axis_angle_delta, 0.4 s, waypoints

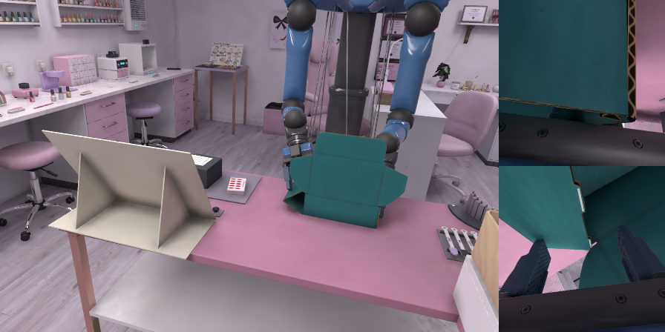R 551 -94 86, 64 28 -71, 3 92 39, 78. L 559 132 31, 63 -2 -78, 4 100 0, 13. Base. Camera 1532 1 546, -89 -24 -39, -28 96 4

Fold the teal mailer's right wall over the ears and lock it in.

right position: 0.0 1.2 -0.8; rotation: 1.00 -0.03 0.01 17.8; gripper: 5.0
left position: -0.2 0.0 -0.9; rotation: -0.18 -0.88 0.43 1.0; gripper: 0.0
base: 0.0 0.0 -0.1
